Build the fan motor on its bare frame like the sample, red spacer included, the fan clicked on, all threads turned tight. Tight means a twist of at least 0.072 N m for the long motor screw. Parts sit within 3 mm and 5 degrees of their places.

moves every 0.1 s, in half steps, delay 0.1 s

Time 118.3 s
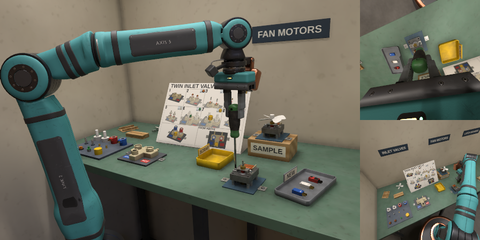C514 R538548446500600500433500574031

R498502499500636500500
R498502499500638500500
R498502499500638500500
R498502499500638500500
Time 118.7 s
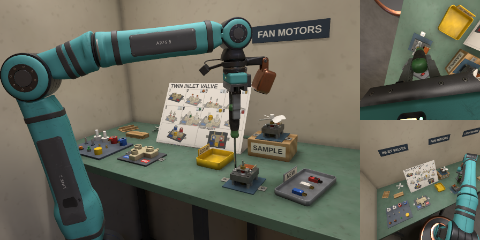C514 R538549446500600500507500600031

R498502499500636500500
R498502499500636500500
R496502498500636500500
R496502500500636500500
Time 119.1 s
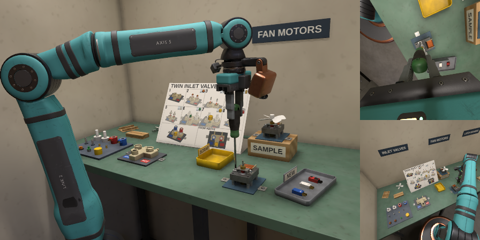C514 R538549446500600500577500563031

R497502501500636500500
R497502501500638500500
R498502499500638500500
R498502499500638500500
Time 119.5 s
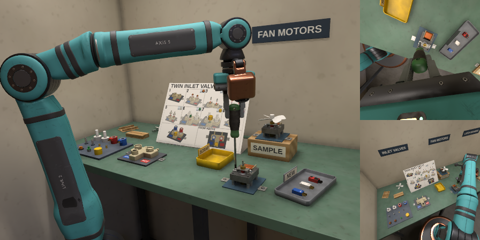C514 R538549446500600500599500488031

R498502499500636500500
R498502499500636500500
R498502499500608500500
R498502499500566500500
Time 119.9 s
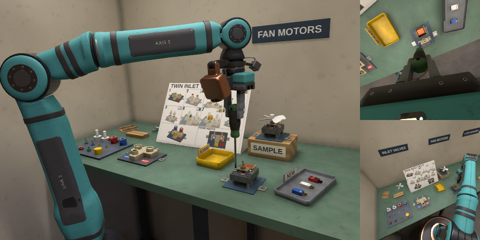C514 R538549446500600500560500420031

hold
hold
hold
hold
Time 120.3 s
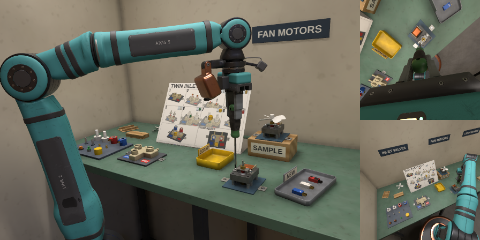C514 R538549446500600500535500406031

R498496499
R498490499500494500500
R498488499500456500500
R498490499500412500500
R498494499500380500500
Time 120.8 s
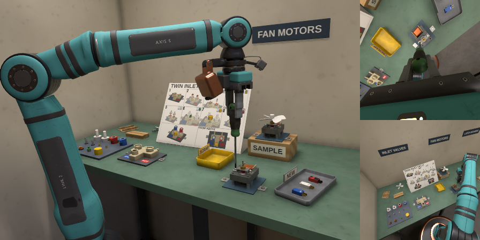C514 R538548446500600500548500412031

R498496499500370500500
R498498499500366500500
R498498499500366500500
R498498499501366498500
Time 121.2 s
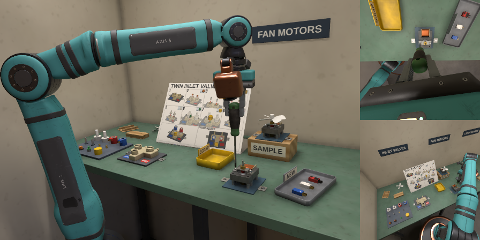C514 R538547446499600500596500471031

R498496499501366498500
R498496499501366498500
R498498499500366500500
R498498499500366500500
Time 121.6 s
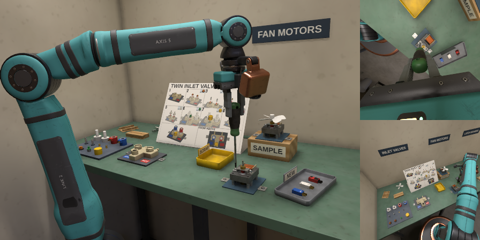C514 R538547446500600500587500548031

R498498499500366500500
R498496499500366500500
R498496499500364500500
R497498501500364500500
